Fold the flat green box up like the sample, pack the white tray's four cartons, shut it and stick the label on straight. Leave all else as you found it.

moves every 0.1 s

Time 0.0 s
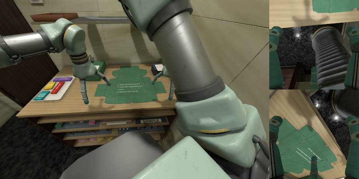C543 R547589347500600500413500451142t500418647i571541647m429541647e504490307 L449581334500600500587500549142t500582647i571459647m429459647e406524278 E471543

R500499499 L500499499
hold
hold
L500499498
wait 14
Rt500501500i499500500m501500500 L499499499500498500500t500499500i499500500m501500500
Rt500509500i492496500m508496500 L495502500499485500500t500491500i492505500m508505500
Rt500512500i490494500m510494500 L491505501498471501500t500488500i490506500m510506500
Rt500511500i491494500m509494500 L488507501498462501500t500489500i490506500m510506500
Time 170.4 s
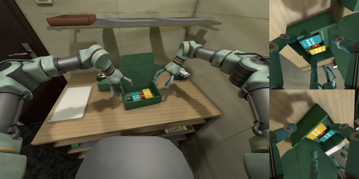C543 R546600366460590481427456448086t500449646i544526646m456525646e599542312 L481597354534591523451496587085t500550646i544475647m456474647e398548309 E500543

R467501467510474495500 L467495490508490485500
R467501467510474496500 L468495491508491485500e455520463
R467501467509474496500e493496502 L468495496508491485500e461518463
R467502467509474496500e486490505 L472496512506493488500
R467501467509474495500e483489506 L478497529504495492500
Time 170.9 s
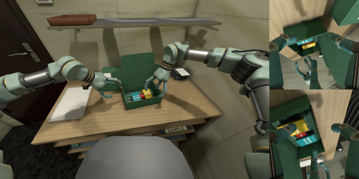C543 R533601352473595482451470418086t500449646i544526646m456525646e597538313 L468594352549578540439498579085t500550646i544475647m456474647e378557293 E500543

R468501468509475496500e480488507 L494497536
R469503469509475496500 L510499532
R473510471508477497500 L523498520
R478519474507481497500 L526498510
R486531482505488498500 L519498502
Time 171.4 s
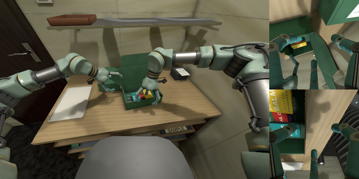C543 R517605337487598488489487402086t500449646i544526646m456525646e588534315 L471594366551575542436500577085t500550646i544475647m456474647e384559299 E500543

R494538490
R499539496
R501534498
R501526498
R501521498 L501498499
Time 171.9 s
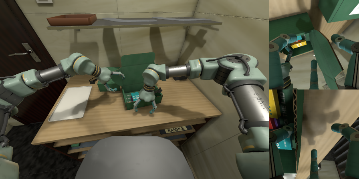C543 R516621335489599490493489401086t500449646i544526646m456525646e586544318 L473594366551575543436500577085t500550646i544475647m456474647e386559300 E500543

R500517498
R501515499
R501510499
L501499498
L504500489500499499500
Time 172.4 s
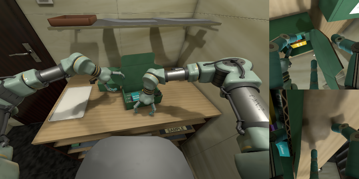C543 R516626336488599493493492401084t500451645i544526646m456525646e586547319 L473594367551574543436500577085t500550646i544475647m456474647e386559301 E500543

Rt500497502 L509500480
Rt500496502 L512499475500497500500
Rt500495502 L515499477500494500500
Rt500494502 L520499479500492500500
Rt500494502 L525499482500491500500
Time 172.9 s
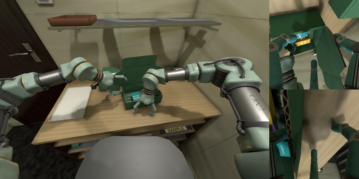C543 R516626336489599494492493401084t500452646i544526646m456525646e586547319 L478594357549574546431500572087t500554646i544475647m456474647e386559301 E500543

Rt500493502 L530498486500491500500
L535498491500490500500t500495500
Rt500492502 L538498498500490500500e538494527
L539499506500490500500t500494500e542492527
Rt500491501 L537499514500490500500
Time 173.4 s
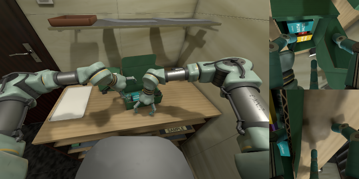C543 R516626336489599494492493401084t500452647i544526646m456525646e586547319 L491594354541574553421500561087t500553646i544475647m456474647e400557312 E500543

Rt500491501 L534499521500490500500t500494500
L528499527500490500500
Rt500490501 L521499530500490501500
L513499529501491501500
L507499525501493500500
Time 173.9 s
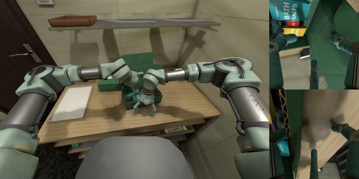C543 R515627336488599494492493401084t500451647i544526646m456525646e586547319 L504595366530575559411500546083t500548646i544475647m456474647e417556320 E500543

L503499516
Rt500489500 L500499504t500501501
L497498485500504500500t500502501
Rt500488500 L492497468500509500500t500503500
L484495457500512500500t500503500
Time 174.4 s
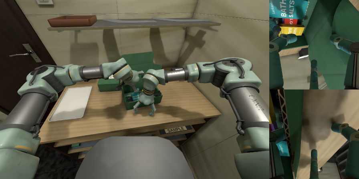C543 R515627336488599494493493401085t500450646i544526646m456525646e586547319 L504594367530574560411500545083t500548647i544475647m456474647e416556319 E500543

Re499508501 L476494455500513500500t500503500e460497483
L470494457500512500500t500502500
L468496461499511500500
Rt500488501 L478498475499507500500
L490499489
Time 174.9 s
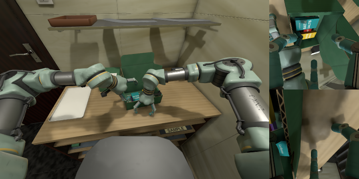C543 R516627336489599494492493401085t500450646i544526646m456525646e586547320 L492592346542574553421500562086t500551647i544475647m456474647e398556311 E500543

Rt500489501 L499499498
hold
hold
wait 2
L501500501
Rt500489501 L502500501
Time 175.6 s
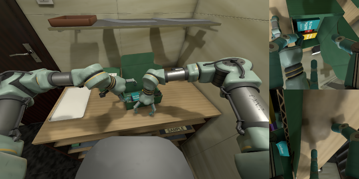C543 R516627336489599494492493401085t500450646i544526646m456525646e586547319 L491592346542574552422500562086t500551647i544475647m456474647e398555310 E500543

hold
Rt500490501 L501500500
hold
hold
R501497499
R501484499
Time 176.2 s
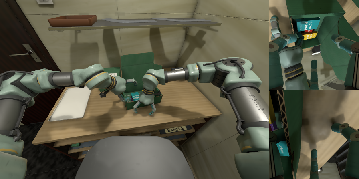C543 R516626336489599493493492401086t500448647i544526646m456525646e586547319 L492592346542574552422500562086t500551647i544475647m456474647e398556310 E500543

R501466500t500492501
R501452499498500501500t500504500
R504444500499500502500t500508499
R509445504500500503500t500508499
R521458517502502508500
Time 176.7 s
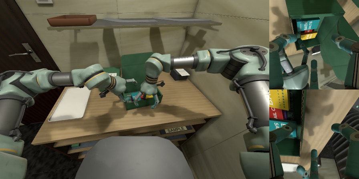C543 R517606336487599491493490401087t500447647i544526646m456525646e589535315 L492592345542574552422500562086t500551647i544475647m456474647e398555310 E500543

R534473528503503513500 L503500500499501501500
R543486536504504516500 L518505498493505506500
R546492538505503517500 L534509495486509512500
R546494538505503518500 L545512493481512515500
R546494538505504518500 L547513492479513516500
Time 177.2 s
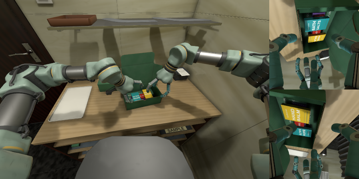C543 R535598352462593498490493401086t500449646i544526646m456525646e609540306 L501596344536586537428501569086t500551647i544475647m456474647e411551316 E500543

R545494538506504518500 L547513491479513516500
R544494538506504517500 L545514491480513516500
R542494539506504517500 L542519491482512514500
R538494541505504516500 L537525493484510512500
R522497545504503512500 L523534495490506508500
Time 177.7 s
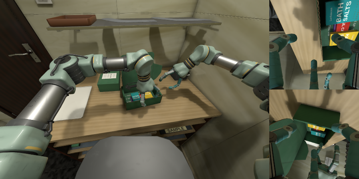C543 R554595372438578508485498401086t500449646i544526646m456525646e616550301 L522605339517599501442509581086t500551647i544475647m456474647e442548324 E500543

R504498547502501507500 L509540497
R485499538 L499541498
R473498524 L497536498
R469499507 L498528498
R472498496501501500500 L500522497
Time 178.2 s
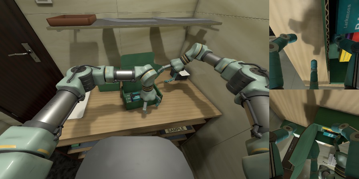C543 R549595387433574509484498401086t500449646i544526646m456525646e602552311 L524623338514599497444511582086t500551647i544475647m456474647e448558324 E500543

R482498492 L500518498
L500516499
L499511499
R498500499
R500500491
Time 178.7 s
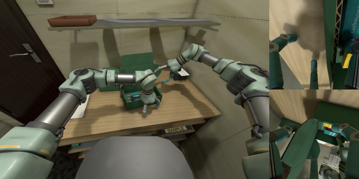C543 R545595386433573511483499401086t500449646i544526646m456525646e602553312 L524627339513599500443507582085t500550646i544475647m456474647e448561325 E500543

R503499480500501500500 L499509499
R503498472500503499500
R500498471500506500500 L500509498
R494497472500508500500 Lt500503502
R488498473500509500500t500502500e520496483 Lt500503502
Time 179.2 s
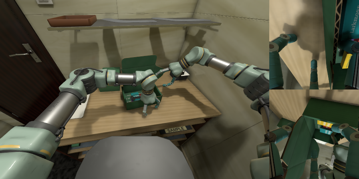C543 R545595376434574515477499403088t500446647i544526646m456525646e615553303 L524627339512599500443507582084t500549646i544475647m456474647e449561325 E500543

R481497473500509500500t500505500 Lt500504502
R475497474499509500500
R468497479499509500500t500507500
R463497486500510500500t500507500 Lt500504502
R460498494500510500500t500507500
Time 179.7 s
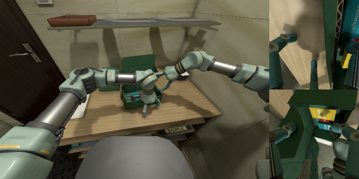C543 R534594366438574525461499408087t500447647i544526646m456525646e618550299 L524627339512599501443506582084t500550646i544475647m456474647e448560325 E500543

R459499501500510500500t500507500 Lt500505502
R462499509500510500500
R465500515500510500500
R473500519500509500500t500502500
R480500519500507500500t500500499 Lt500505501
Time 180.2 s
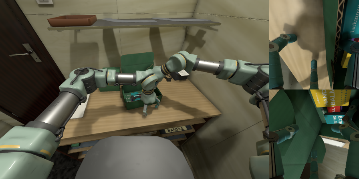C543 R518594370443574535447499416083t500453647i544526646m456525646e608547308 L524626339512599501443506582085t500550647i544475647m456474647e449560325 E500543

R489500513t500499500
R496500504t500498500
R508498490501497500500t500497500
R520496477500492500500t500496500 Lt500506501
R534494471500488500500
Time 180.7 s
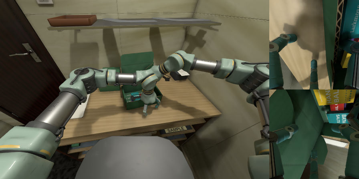C543 R519594369443574535447499415084t500452646i544526646m456525646e609547307 L525626339512599501443506582085t500550647i544475647m456474647e449560325 E500543

R543493472500487500500t500496500
R548494478500488500500 Lt500506500
R546495483500489500500t500499500
R532497489t500501500
R514498495500496500500
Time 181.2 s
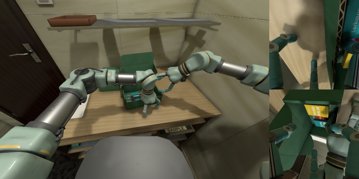C543 R537591360437574525462499408086t500448646i544526646m456525646e624549294 L524627339512599501443506582085t500551646i544475647m456474647e449560325 E500543

hold
Lt500505502
R499499500
Lt500506502
hold
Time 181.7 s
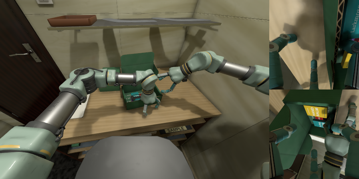C543 R539591359437574524464499407086t500449646i544526646m456525646e624549294 L524627339512599501443506582085t500550646i544475647m456474647e449560325 E500543

R500500501
R500500503
hold
R499500501
hold
hold
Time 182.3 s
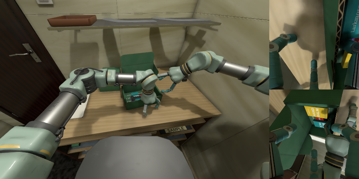C543 R539591360437574524464499407086t500449646i544526646m456525646e624549294 L524627339512599501443506582085t500551647i544475647m456474647e449560325 E500543

Lt500507501
R500500500499500500500 L499507499t500510501i503498500m497498500
R503500499494496501500 L499490499t500520500i510494500m489494500
R506501498489490503500 L499468500t500531499i517490500m482490500
R508501497486486504500 L499447500t500534496i522487500m478488500
R507501495485485504500 L498438498t500514499i519489499m481490499
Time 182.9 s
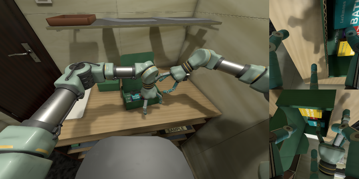C543 R542592358432573505476485404086t500449646i544526646m456525646e622550295 L524614338513599498443510582138t500585645i563463647m437463647e448554324 E500543

R506502494485486504500 L496444499504502502500t500504500i512493499
R504506496485486504500 L494453503509503505500
R499515500489490503500 L493466506514503508500t500498501m499499500
R494524503494494502500 L492476508516503509500
R493526502 L492483509518504510500t500498500
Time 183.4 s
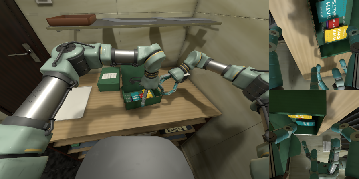C543 R542599357430568481494467406086t500449646i544526646m456525646e613554303 L521597342504599515447489584142t500583647i571459646m429459646e449536322 E500543

R496523500 L492485509518504510500t500499500
R498518499 L491485508518504510500
R499516499 L491485508518504510500
R499513498 L491486509518504510500
Rt500497501 L491487510518504510500
